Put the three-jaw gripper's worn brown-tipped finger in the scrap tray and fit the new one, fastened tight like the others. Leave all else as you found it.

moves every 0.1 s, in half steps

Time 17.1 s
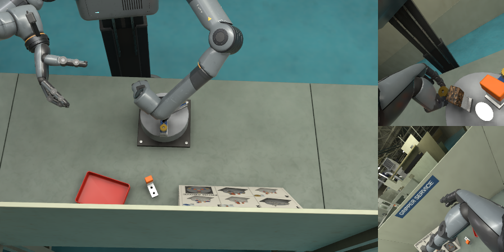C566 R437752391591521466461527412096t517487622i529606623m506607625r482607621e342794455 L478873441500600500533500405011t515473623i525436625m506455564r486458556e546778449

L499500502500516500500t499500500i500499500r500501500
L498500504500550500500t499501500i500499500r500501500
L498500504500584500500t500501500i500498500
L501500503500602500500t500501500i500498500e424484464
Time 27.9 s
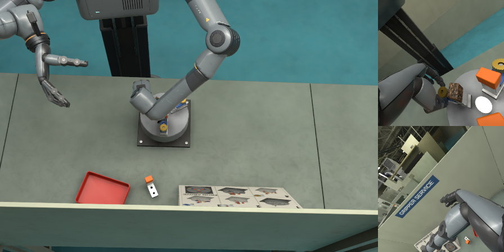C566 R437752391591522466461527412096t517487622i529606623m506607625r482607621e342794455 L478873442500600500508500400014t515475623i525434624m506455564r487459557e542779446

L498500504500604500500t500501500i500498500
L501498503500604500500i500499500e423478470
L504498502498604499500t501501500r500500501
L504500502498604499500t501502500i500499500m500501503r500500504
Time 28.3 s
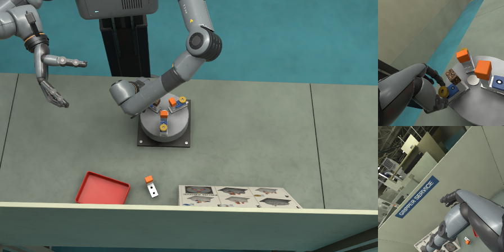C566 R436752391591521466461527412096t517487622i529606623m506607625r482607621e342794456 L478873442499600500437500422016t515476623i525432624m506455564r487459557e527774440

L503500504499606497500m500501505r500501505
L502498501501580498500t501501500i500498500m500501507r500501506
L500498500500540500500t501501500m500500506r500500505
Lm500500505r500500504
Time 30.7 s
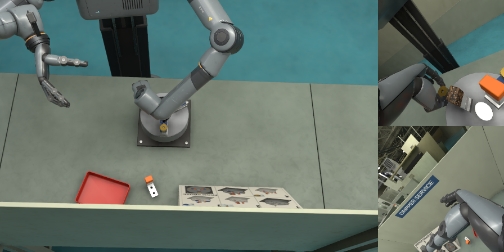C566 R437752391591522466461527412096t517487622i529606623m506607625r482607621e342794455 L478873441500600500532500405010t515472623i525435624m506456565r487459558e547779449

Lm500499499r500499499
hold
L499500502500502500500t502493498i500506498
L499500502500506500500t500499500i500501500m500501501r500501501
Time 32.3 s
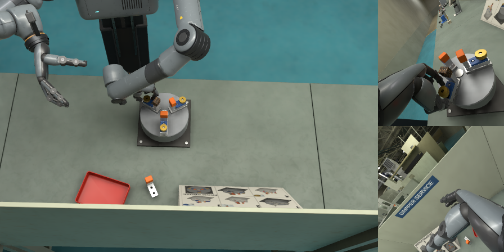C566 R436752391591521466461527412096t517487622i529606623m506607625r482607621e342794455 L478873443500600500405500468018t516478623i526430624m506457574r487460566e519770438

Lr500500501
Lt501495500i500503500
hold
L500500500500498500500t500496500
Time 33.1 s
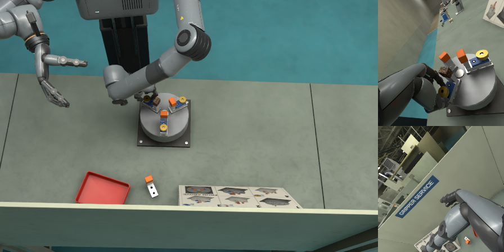C566 R437752391591522466461527412096t517487622i529606623m506607625r482607621e342794455 L478873443500600500406500466014t517475624i525433625m506456575r487460567e519771438

L497500501500438500500m500500497r500500497e522512505
L498500499500410500500t501493499i500506499m500500497r500500497
L498500499500400500500t501493498i500507498m500500497r500500497
L500500500500396500500t501492498i499509498m500500497r500500497
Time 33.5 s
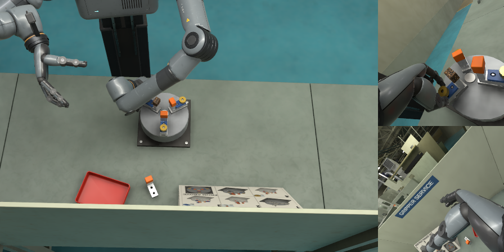C566 R437752391591521466461527412096t517487622i529606623m506607625r482607621e342794456 L478873442500600500440500420012t517473624i525434625m506456571r487460563e527775440

L500500500499394502500t501491498m500500497r500500497
L498500499499396502500t502488497i499510497m500500497r500500497
L498500499499396502500t502487497i499511497m500500497r500500497
L498500499500418500500t503485496i499513496m500500497
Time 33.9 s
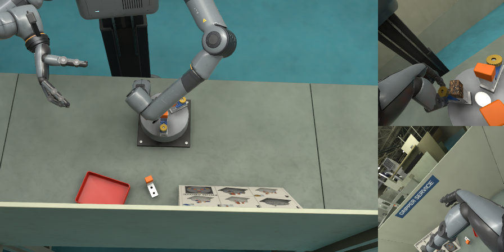C566 R437752391591521466461527412096t517487622i529606623m506607625r482607621e342794456 L478873442500600500514500401011t516473623i525435625m506456567r487460559e543779447

L500500500502458501500t503484496m500500497r500499498
hold
R496500500 Lt504484496i499513496m500499498r500499499
L497500501
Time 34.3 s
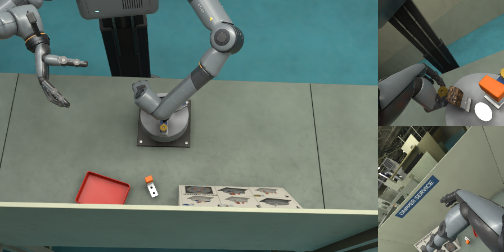C566 R437752391591522466461527412096t517487622i529606623m506607625r482607621e342794456 L478873441500600501533501406011t515473623i525435624m506455564r487459557e547779450

L497500501497504501500t502492498i499507498m500499500
L499500502497508501500t499500500i500501500m500501501
L499500502500530500500t499501500i500499500
L499500502500568500500t499501500i500498500
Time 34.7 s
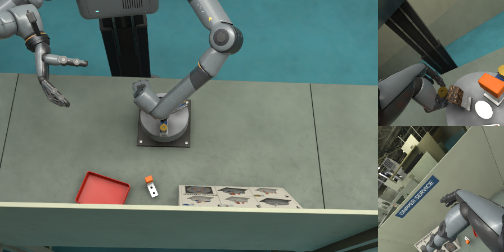C566 R437752391591522466461527412096t517487622i529606623m506607625r482607621e342794456 L478873442500600500523500403013t515475624i525434625m506456564r487458557e545779448

L499500502500594500500t500501500i500498500
L499500502501604498500t500502500i500497500
L501500503499606497500t500502500
L503498504498606499500t501502500i500498500m500500503r500501503e426472474
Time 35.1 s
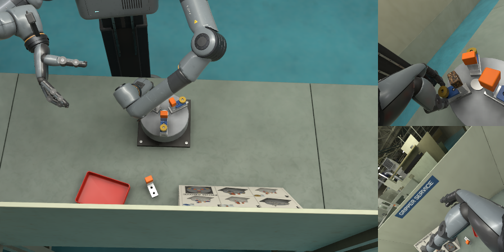C566 R436752391591521466461527412096t517487622i529606623m506607625r482607621e342794456 L478873442499600500453500412016t515476624i525431625m506456564r487458557e531777441

L504498502500604500500m500500506r500501505
L504498502501604498500t501501500i500499500m500500506r500501505
L504500502499580497500t501501500i500499500m500500506r500500506
L500500500498538499500m500500505
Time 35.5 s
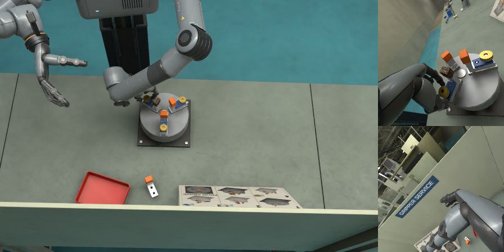C566 R437752391591521466461527412096t517487622i529606623m506607625r482607621e342794456 L478873443500600500409500459018t516478624i526430625m506456570r487460562e519771438

Lr500500503
R503500499
L503500499500500500500r500500501
hold
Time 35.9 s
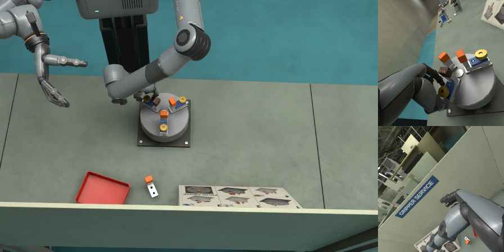C566 R437752391591522466461527412096t517487622i529606623m506607625r482607621e342794456 L478873443500600500405500468019t516478624i526430625m506456575r487460566e519770438

hold
Lt501495500i500504500
L500498500500498500500
L500500500500496500500t500495500i499504500
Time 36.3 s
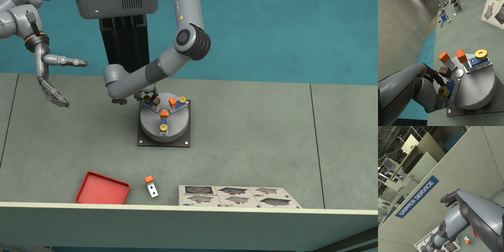C566 R437752391591521466461527412096t517487622i529606623m506607625r482607621e342794456 L478873443500600500405500467014t517475624i525432625m506456575r487460567e519770438

L500500500t500496500i500504500
L500500500500498500500t500497499i500503499
L500500500500490500500t501491498i499509498m500500498r500500498
L500500500500458500500t502486496i499514495m500500497r500500497
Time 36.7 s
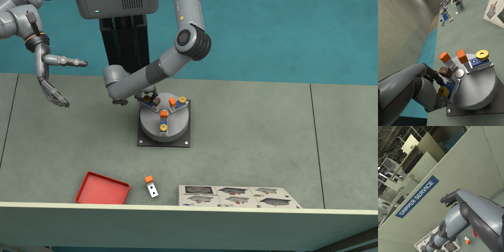C566 R437752391591521466461527412096t517487622i529606623m506607625r482607621e342794456 L478873443500600500407500464012t516473623i525434625m506456574r487460566e519771438

L498500499500422500500t502486496m500500497r500500497
L498500499500402500500t503485496i499515495m500500497r500500497
L498500499500398500500m500500497r500500497
L500500500500396500500m500500497r500500497
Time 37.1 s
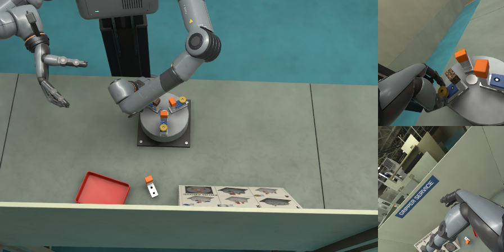C566 R437752391591522466461527412096t517487622i529606623m506607625r482607621e342794456 L478873442500600500441500419010t515472623i525435624m506456570r487459563e529776441

L500500500499394502500m500500497r500500497e574516531
L498500499499396502500
L501500498499402502500m500500497r500499497
L500500500502438501500t504488497i499512497m500500497
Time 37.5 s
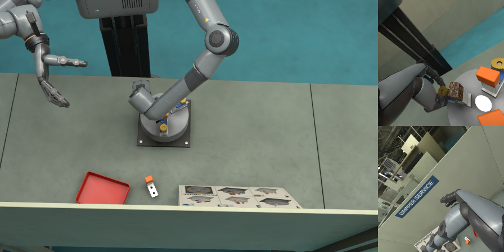C566 R437752391591521466461527412096t517487622i529606623m506607625r482607621e341794456 L478873441501600500515500401010t515472623i525435624m506456567r487459559e545779448

L500500500502478501500t505486497i499514496m500500497
Lt505485496m500499498r500499499
Lt505487497i499512496
Lt503492498i499508498
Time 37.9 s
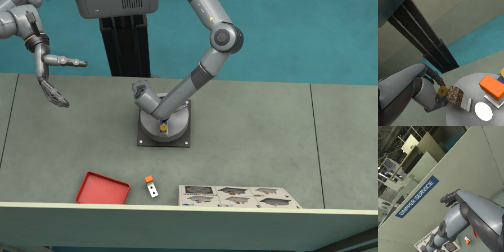C566 R437752391591521466461527412096t517487622i529606623m506607625r482607621e341794456 L478873441500600500533500405011t516472623i525435625m506455563r487458557e547780450

L501500503499506502500t501497499i500503499m500501500
L501500503500514500500t499500500i500499500m500501501r500501501
L499500502500548500500t499501500i500499500
L499500502500584500500t500501500i500498500
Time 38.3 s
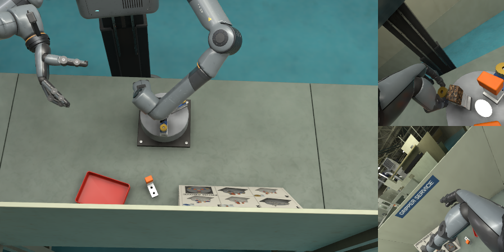C566 R437752391591522466461527412096t517487622i529606623m506607625r482607621e341794456 L478873442500600500517500401013t515475623i525434625m506456564r487458557e544780448

L496500503500600500500t500501500i500497500
L498498504498604499500t500502500i500497500e421480465
L501498503498604499500t500503500
L503498504501604498500t501502500i500499500m500501505r500501504
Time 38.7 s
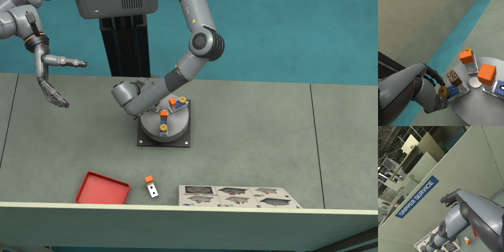C566 R436752391591521466461527412096t517487622i529606623m506607625r482607621e341794456 L478873442499600500453500412016t515476623i526431625m506456564r487459558e529776441

L504500502501606498500t502501500i500499500m500500506r500501505
L502498501498598499500t502501500m500500506r500501506
L500498500498562499500i500499500m500500506r500500505
hold
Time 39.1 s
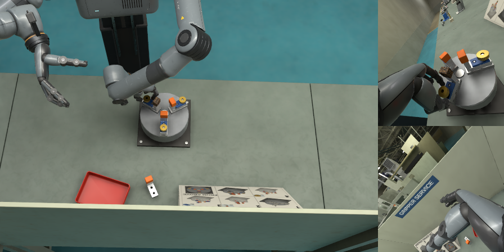C566 R437752391591521466461527412096t517487622i529606623m506607625r482607621e341794456 L478873443500600500406500467018t517478623i526430625m506457572r487460564e519770438

Lr500500502
hold
Lt500497500i500502500r500500501
Lt500495500i500504500
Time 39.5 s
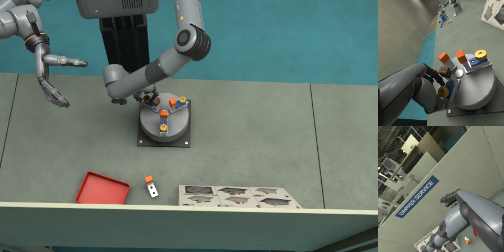C566 R437752391591522466461527412096t517487622i529606623m506607625r482607621e342794456 L478873443500600500405500468018t517478623i526430625m506457574r487460566e519770438

L499500502500498500500i500504500
Lt500496500i500504500
L500500500500496500500t500496500i500499500
Lt500501500i500501500
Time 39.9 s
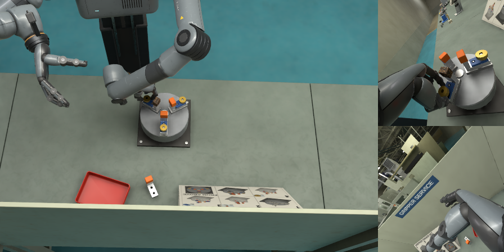C566 R437752391591521466461527412096t517487622i529606623m506607625r482607621e342794456 L478873443500600500406500466012t517473624i525432625m506457574r487460567e519771438

L502500501500490500500t500496499i499507498r500500499
L500500500500458500500t501490497i499513496m500500497r500500497
L500500500500422500500t502485496i499515495
L498500499500402500500m500500497r500500497e552522513
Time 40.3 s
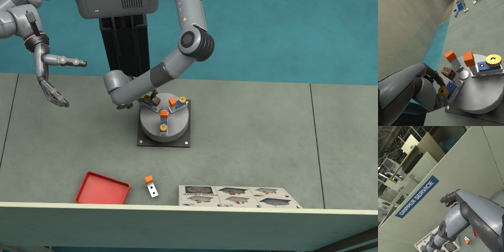C566 R437752391591521466461527412096t517487622i529606623m506607625r482607621e341794456 L478873443500600500420500439010t516472623i525435624m506457572r487460564e524774439

L498500499500398500500m500500497r500500497
L498500499499394502500m500500497r500500497
L498500499499396502500m500500497r500500497
L501500498501396503500m500500497r500500497
